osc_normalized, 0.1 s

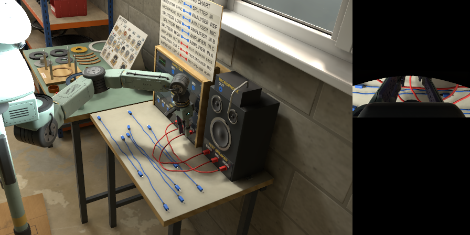R 836 -29 71, 20 1 -98, 0 -100 -1, 24. Base. Camera 69 -1115 954, 47 71 -52, 86 -51 7

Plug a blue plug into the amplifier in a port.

[-0.050, -0.024, 0.039, 0.000, -0.001, -0.041, 0.65, 0.000, 0.000, 0.000]
